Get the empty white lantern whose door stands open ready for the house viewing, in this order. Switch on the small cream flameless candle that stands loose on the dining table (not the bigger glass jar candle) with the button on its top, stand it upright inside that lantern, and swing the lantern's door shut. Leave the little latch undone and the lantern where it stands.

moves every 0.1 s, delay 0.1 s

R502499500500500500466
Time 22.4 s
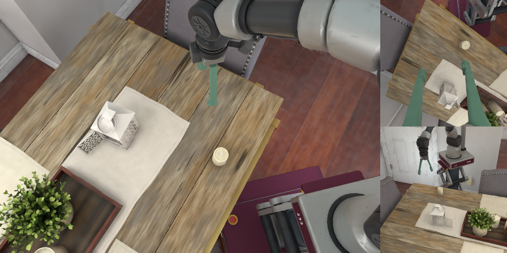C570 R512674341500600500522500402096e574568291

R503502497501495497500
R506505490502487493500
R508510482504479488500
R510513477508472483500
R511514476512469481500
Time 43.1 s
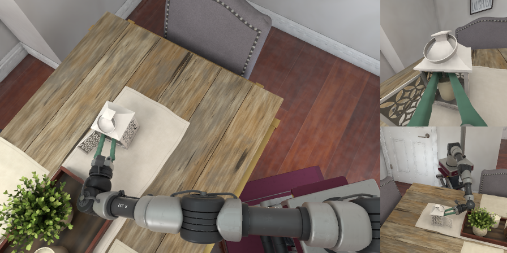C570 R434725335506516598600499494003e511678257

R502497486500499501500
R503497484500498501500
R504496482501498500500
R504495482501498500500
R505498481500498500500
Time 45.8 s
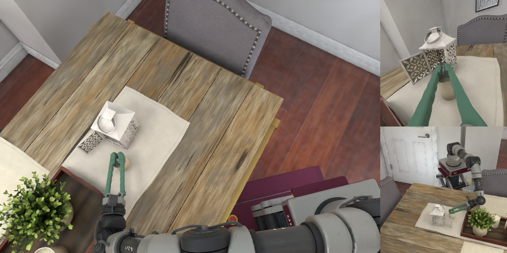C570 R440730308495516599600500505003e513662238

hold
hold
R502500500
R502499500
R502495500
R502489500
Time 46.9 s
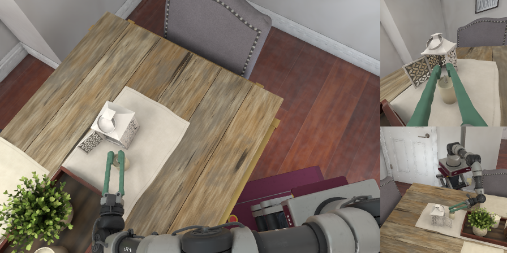C570 R440725308495516599600500505014e514658237

R502499500500499500486
hold
R502498500500500500500
hold
R502499501
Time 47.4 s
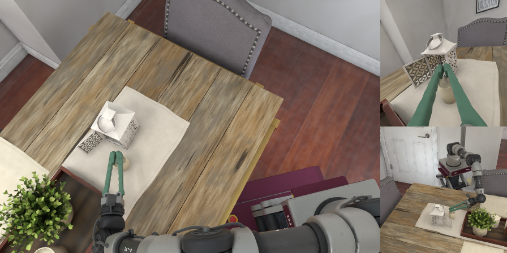C570 R440725308494516598600500506000e514657237

R502502501
R502504500
R502505500
R502505500
hold
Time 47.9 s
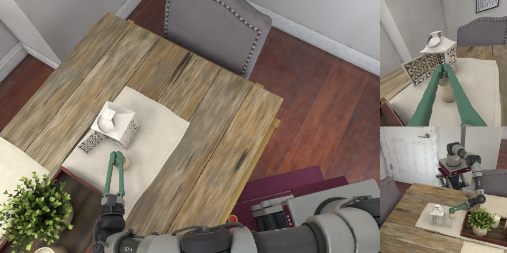C570 R440727308495516599600500506000e513660237

hold
R502498500
R502494500500500500513
R502494500
hold
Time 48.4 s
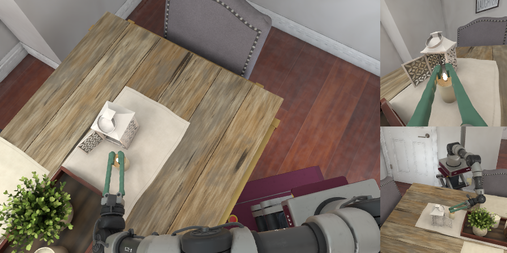C570 R440726308495516599600500505019e513658237

hold
R502499501
R502505501
R502511502
R502511501
R502505500
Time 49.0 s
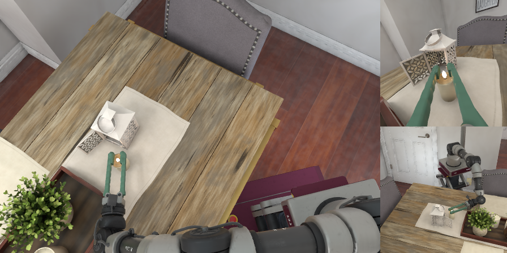C570 R440729308495516599600500505019e513661237

R502501500
hold
hold
hold
R502500500499500500490
R502500500499500500490
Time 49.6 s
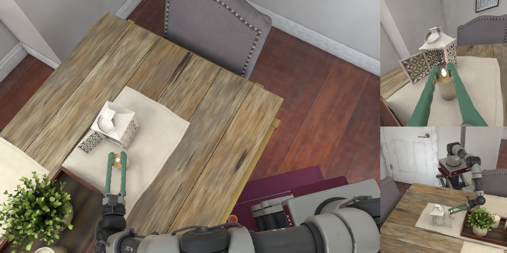C570 R440730308495516599600500505019e513662237

R502501500500499500491
hold
R502500500500500500497
hold
hold
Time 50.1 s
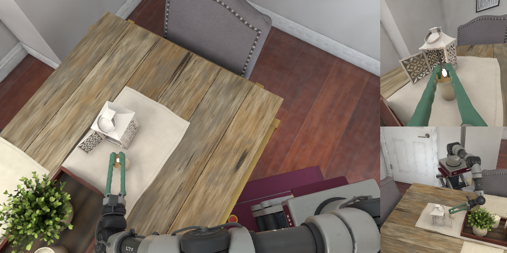C570 R440730308495516599600500505005e513662237

hold
R502498500
R502494500
R500489502
R496486505500501500500
R492488508500502500500
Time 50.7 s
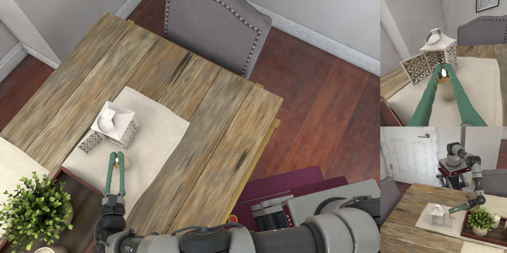C570 R440727308495516599600500505004e513661238

R489493510500503500500
R490496510500503500500
R493498508500502500500
R497497505
hold
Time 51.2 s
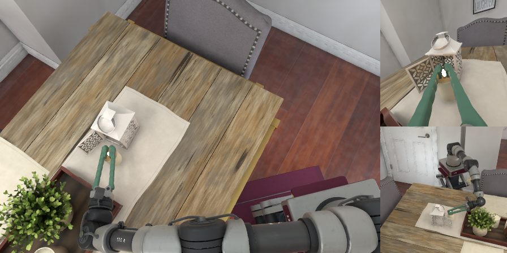C570 R433725313500517599600500500004e511670243

hold
R504498500
hold
R503498503
R503497508500501500500
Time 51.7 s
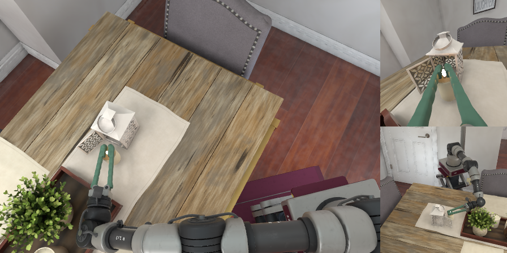C570 R433725314500516599600500500004e511670243

R503497513
R503498517500501500500
R503497519501501501500
R505498519500501501500
R507498519500501500500
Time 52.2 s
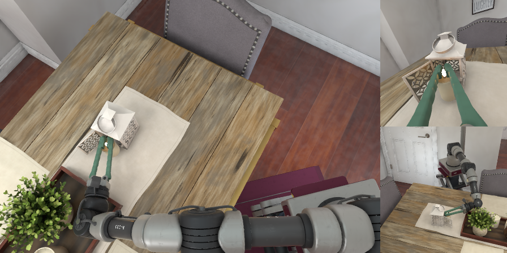C570 R432725322503517599600500497004e511676249

R508497519
R508498518501501500500
R509498517
R511500516500500500500
R512497514
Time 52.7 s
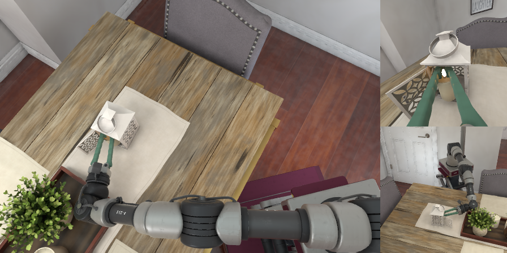C570 R433725332505516599600499495004e511679255

R511497512500500500500
R510498510500501500500
R509499506
hold
R507500500
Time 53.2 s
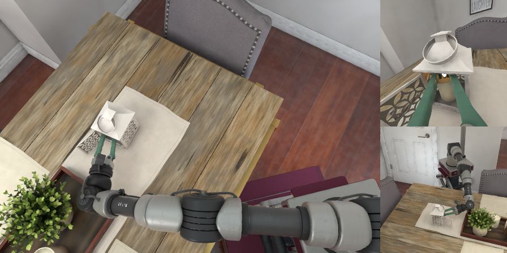C570 R435725337506516599600499494004e511678257

R507504499
R508505499
R508502499
hold
hold
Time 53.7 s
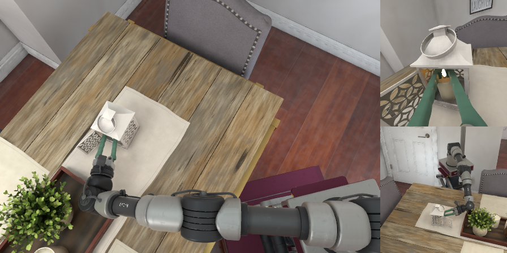C570 R435728336506516599600500494004e511681258

R508498500
hold
hold
R507498500500500500508
hold
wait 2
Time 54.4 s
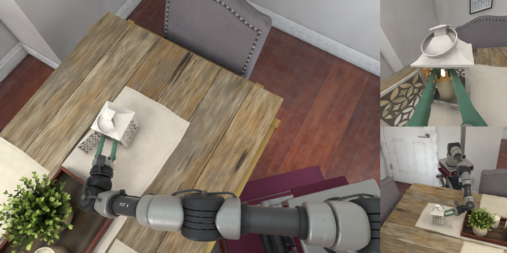C570 R434728336506516599600500494014e511683258

R509496498
R508494495
R507491489
R506491482500499500500
R505492476500498500500
